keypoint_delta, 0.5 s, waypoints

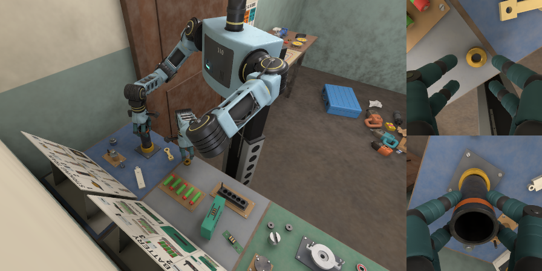R -274 686 740, 0 100 0, -10 0 -99, 26, tips 19 -21 129, 19 21 130, -19 21 130, -19 -22 130. L -65 737 647, 0 100 0, -25 0 97, 39, tips 19 28 131, 19 -27 131, -19 -27 131, -19 28 131. Base. Camera 1675, 1 69 72, 100 -2 0

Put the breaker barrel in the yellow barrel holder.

R501512500497500485500500515t499523490i501463479m501464480r501538478 L500500500499500504502500496i500500500m500500500r500500500 B500500500
